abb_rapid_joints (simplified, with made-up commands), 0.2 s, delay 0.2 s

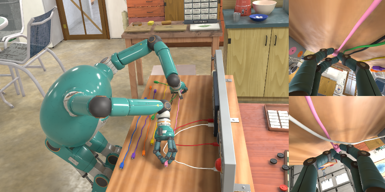R joints 144 74 -118 101 74 -98 64, 574 -415 867, 14 -72 -68, 95 -10 30, 0, tips 0 -10 144, 12 13 147, -12 -3 143. L joints 147 47 -119 95 97 -104 87, 541 242 853, 3 74 -67, -93 -23 -29, 0, tips 0 9 144, 12 -14 147, -12 -1 143. Torso joints 299. Base. Camera 800 -1381 1717, -25 84 -47, 97 24 -8
T_ROB_R: MoveAbsJ [144.3,74.5,-117.7,101.4,73.5,-98.4,64.4], v10, fine, tool0;
T_ROB_R: g_MoveTo 0.0;
T_ROB_R: Set_thumb [0.0,-10.0,143.7];
T_ROB_R: Set_index [11.5,13.1,146.6];
T_ROB_R: Set_middle [-11.5,-3.1,143.2];
T_ROB_L: MoveAbsJ [147.4,47.0,-119.1,95.0,96.6,-103.7,87.1], v10, fine, tool0;
T_ROB_L: g_MoveTo 0.0;
T_ROB_L: Set_thumb [0.0,9.2,144.4];
T_ROB_L: Set_index [11.5,-14.1,147.2];
T_ROB_L: Set_middle [-11.5,-1.2,143.2];
Set_torso [299.4];
Set_base [0.0,0.0,0.0];

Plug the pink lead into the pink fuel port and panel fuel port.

T_ROB_R: MoveAbsJ [154.4,80.7,-115.8,122.5,74.8,-103.8,64.5], v500, fine, tool0;
T_ROB_R: Set_thumb [0.0,1.0,138.6];
T_ROB_R: Set_index [11.5,0.2,141.7];
T_ROB_R: Set_middle [-11.5,-7.3,141.0];
T_ROB_L: MoveAbsJ [153.8,53.4,-119.8,103.7,90.3,-101.0,77.0], v200, fine, tool0;
T_ROB_L: Set_thumb [0.0,1.7,141.1];
T_ROB_L: Set_index [11.5,-0.7,142.2];
T_ROB_L: Set_middle [-11.5,-0.7,142.9];
Set_base [0.1,0.0,0.0];
